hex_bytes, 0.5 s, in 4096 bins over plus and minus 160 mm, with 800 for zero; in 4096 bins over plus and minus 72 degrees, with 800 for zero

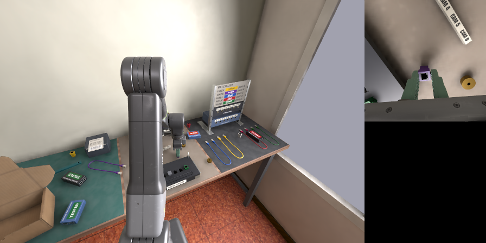R -25 630 590, 0 100 0, -1 0 100, 21. Base. Camera 665, 0 57 82, 100 0 0

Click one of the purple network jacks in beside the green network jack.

7FA7FB65B800800800FFF800800800
